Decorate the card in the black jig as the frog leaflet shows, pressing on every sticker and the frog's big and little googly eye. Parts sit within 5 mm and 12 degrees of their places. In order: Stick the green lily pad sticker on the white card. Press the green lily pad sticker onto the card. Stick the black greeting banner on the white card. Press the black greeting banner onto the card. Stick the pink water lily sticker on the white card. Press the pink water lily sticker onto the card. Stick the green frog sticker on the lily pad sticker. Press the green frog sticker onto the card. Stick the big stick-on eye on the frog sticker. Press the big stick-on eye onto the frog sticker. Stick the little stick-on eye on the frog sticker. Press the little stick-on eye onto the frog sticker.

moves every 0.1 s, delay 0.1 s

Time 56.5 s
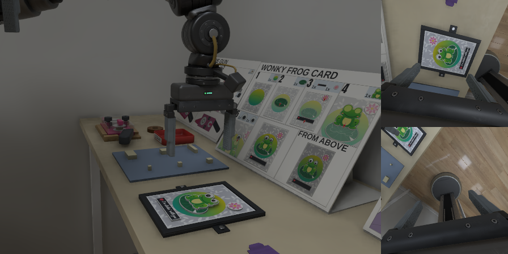C514 R425500368500600500484500401110e425417306 L503552401500600500409500459110e470463449

done
